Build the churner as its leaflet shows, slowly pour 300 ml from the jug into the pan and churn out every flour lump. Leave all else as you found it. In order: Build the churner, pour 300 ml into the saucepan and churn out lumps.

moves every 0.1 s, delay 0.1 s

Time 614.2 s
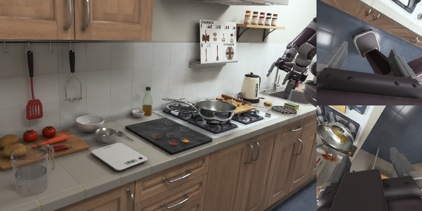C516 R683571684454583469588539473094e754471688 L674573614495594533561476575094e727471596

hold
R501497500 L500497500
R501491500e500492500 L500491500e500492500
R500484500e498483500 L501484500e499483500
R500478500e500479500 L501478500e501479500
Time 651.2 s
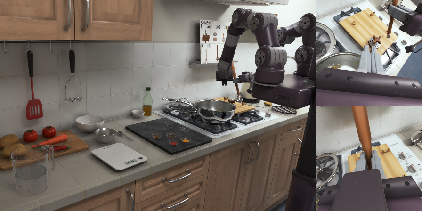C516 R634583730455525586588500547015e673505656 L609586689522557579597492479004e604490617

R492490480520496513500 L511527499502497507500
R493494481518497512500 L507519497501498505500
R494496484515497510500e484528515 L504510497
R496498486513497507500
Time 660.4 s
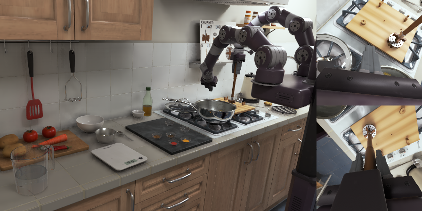C516 R631570717500600500457500590032e663477666 L592597708533567566590500456000e591506627

R500499498499466500500
R500499499500478500500
R500499499501489501500
hold
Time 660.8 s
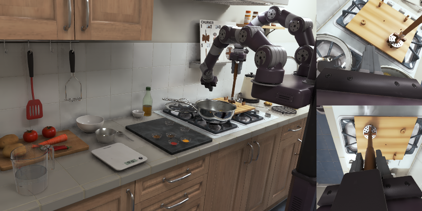C516 R631570717500600500421500562032e662477666 L592597708533567566590500456000e591506627

R501499498500500500500
R501499498500500500485
hold
R500499498
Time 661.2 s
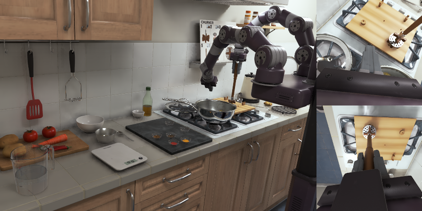C516 R631570717500600500421500561023e663476666 L592597708533567566590500456000e591506627

hold
R500499498500504499492
R500499498500522499500
R501499499500541500500
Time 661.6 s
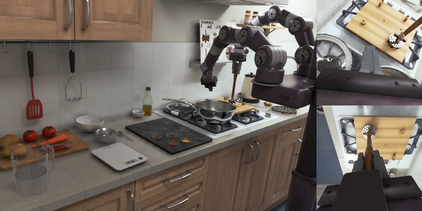C516 R631570717500600500425500566023e663476666 L592597708533567566590500456000e591506627

R501499499500549500500
R501499498500550499500
R501499498500551499500
R501499498500551499500
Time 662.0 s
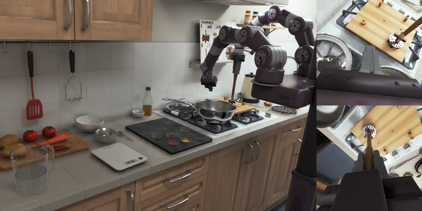C516 R631570717499600500490500600023e663476666 L592597708533567566590500456000e591506627

R501499498500551499500
R501499498500551499500
R501499498500550499500
R501499498500551499500
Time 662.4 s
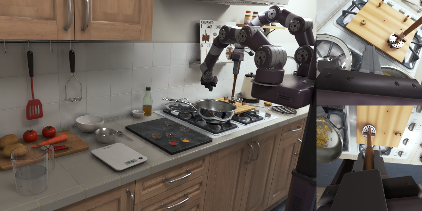C516 R631570717499600501563500578023e663476666 L592597708533567566590500456000e591506627

R501499498500550499500
R501499498500551499500
R501499498500551499500
R501499498500551499500
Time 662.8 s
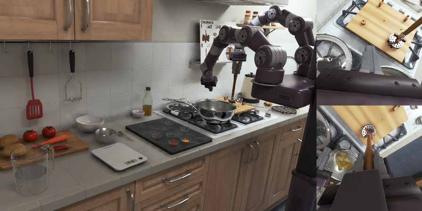C516 R631570717500600501599500511023e663476666 L592597708533567566590500456000e591506627

R501499498500551499500
R501499498500551499500
R501499498500551499500
R501499498500550499500
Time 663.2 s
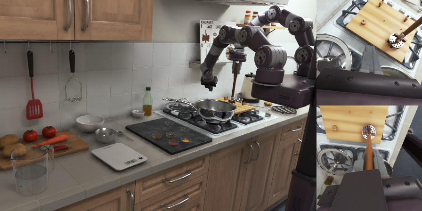C516 R631570717500600501578501438023e663476666 L592597708533567566590500456000e591506627

R501499498500550499500
R501499498500550499500
R501499498500551499500
R501499498500551499500
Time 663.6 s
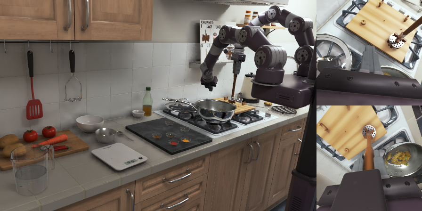C516 R631570717500600501503501400023e663476666 L592597708533567566590500456000e591506627

R500499498500551499500
R500499498500548499500
R501499498500537499500
R501499499500525500510
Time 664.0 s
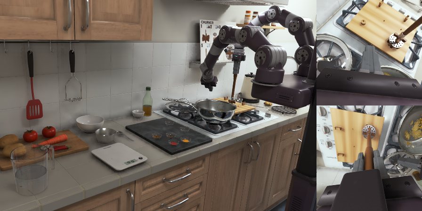C516 R631570717500600500442500418023e663476666 L592597708533567566590500456000e591506627

R501499499500513499509
hold
hold
R500498498500496500500
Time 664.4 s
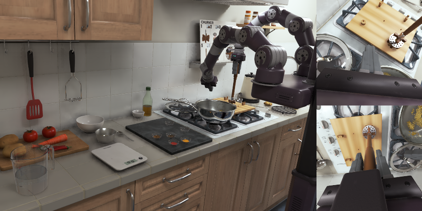C516 R631571717500600500429500429032e663476666 L592597708533567566590500456000e591506627

R500498498500477500500
R500499498500457500500
R500499498499448501500
R501499499499448501500
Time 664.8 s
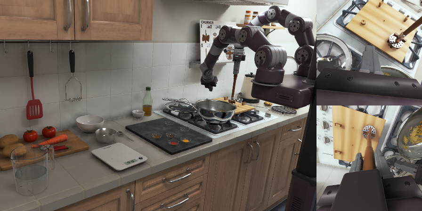C516 R631570717500600500467500406032e662476666 L592597708533567566590500456000e591506627

R501499499500448500500
R500499498500448500500
R500499498499447500500
R500499499499448500500
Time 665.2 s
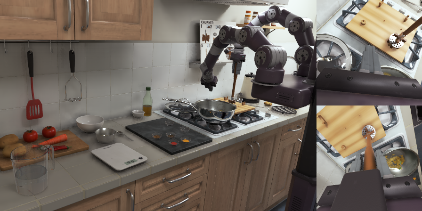C516 R631570717500600500545500411032e663476666 L592597708533567566590500456000e591506627

R500499499500448501500
R501499498500448501500
R501499498499447500500
R500499498499448500500
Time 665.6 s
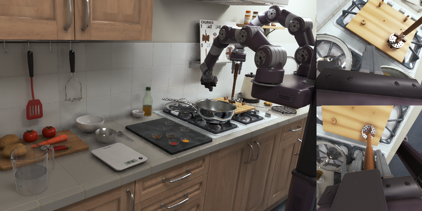C516 R631570717500600500596500471032e663476666 L592597708533567566590500456000e591506627

R500499498500447500500
R500499498500447500500
R500499499500448500500
R501499499500447500500
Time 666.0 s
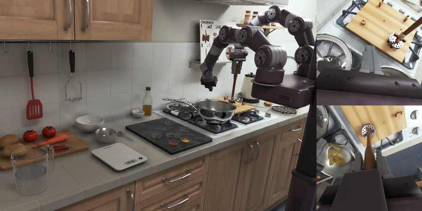C516 R631570717500600500587500549032e662476666 L592597708533567566590500456000e591506627

R501499498499447500500
R500499498499448500500
R500499499500448500500
R500499498500447500500
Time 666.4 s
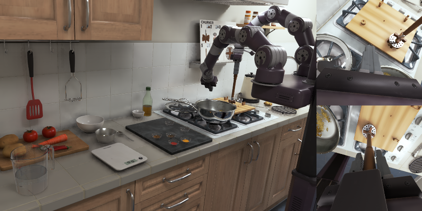C516 R631570717500600500525500597032e662476667 L592597708533567566590500456000e591506627

R501499498500447500500
R501499498500447501500
R500499499499447501500
R500499499500448500500
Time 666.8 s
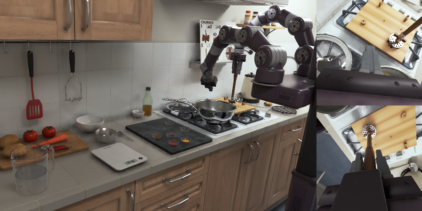C516 R631571717500600500446500584032e663476666 L592597708533567566590500456000e591506627

R500499499500448500500
R500499498500447500500
R501499498500447500500
R501499498500450500500
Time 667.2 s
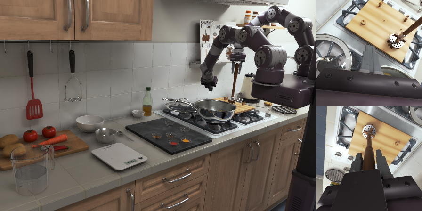C516 R631571717500600500402500520032e662476667 L592597708533567566590500456000e591506627

R500498499500460501500
R500498499500475501500
R500499499500488500500
hold
